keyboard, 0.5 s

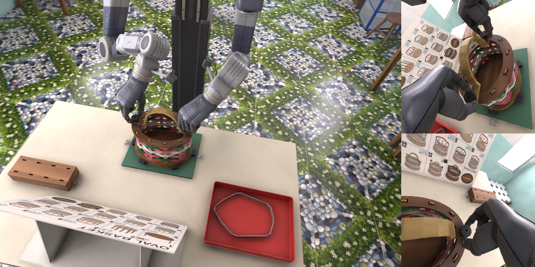R -166 663 598, 0 100 -1, -69 0 -72, 9, tips 13 29 124, 16 63 125, 7 44 65, -10 41 58, -21 40 53. L 15 663 562, 0 100 0, 90 0 44, 9, tips 20 -30 124, 15 -65 125, 7 -44 63, -10 -42 57, -22 -41 52. Base. Camera 813, 6 77 63, 100 -7 0

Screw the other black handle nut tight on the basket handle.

R> w1 q42 z5 thumb -2 -12 2 index -1 10 2 middle 0 0 1 ring 0 0 1 little 0 -1 2 L> a1 w1 q42 z6 thumb 0 13 2 index -1 -11 1 middle 0 1 2 ring 0 0 1 little 0 1 0
